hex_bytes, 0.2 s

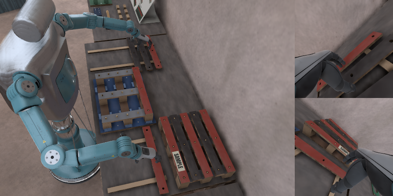R 50 1098 489, 0 100 0, 99 0 14, 82, tips 15 -2 125, 21 95 126, 4 95 126. L 31 1186 1441, 0 100 0, -97 0 -25, 69, tips 15 -5 125, 21 -88 126, 4 -88 126. Base. Camera 1245, 4 78 63, 100 -5 0

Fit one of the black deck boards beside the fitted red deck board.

8008008008008008002478008008008008008008008008008017FD7FA7FD80A80347C800800800800800800800800800800800800
